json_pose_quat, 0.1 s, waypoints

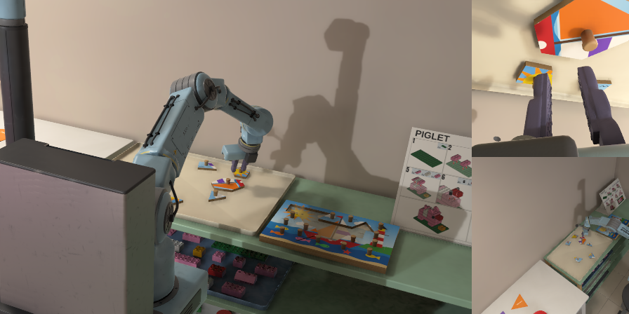R 768 37 69, 24 26 -94, -70 72 2, 23. Base. Camera -910 -550 859, 86 31 -39, 37 -93 7
{"arm": {"position": [0.768, 0.037, 0.069], "rotation": [0.164, -0.369, 0.912, 0.075], "gripper": 0.023}, "base": [0.000, 0.000, 0.000]}

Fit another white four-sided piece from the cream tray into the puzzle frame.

{"arm": {"position": [0.801, 0.099, 0.069], "rotation": [0.199, -0.293, 0.933, 0.068]}}
